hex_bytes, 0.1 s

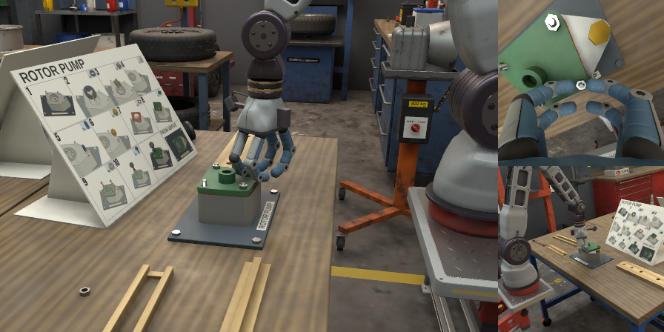R 26 331 846, -2 100 0, 66 1 75, 14, tips 18 -15 130, 18 15 131, -18 15 131, -18 -15 130. Base. Camera 405, 0 34 94, 100 -1 0

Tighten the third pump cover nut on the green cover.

8078257F57FB7FE59DE29800800800800800800800800800800800800800800800
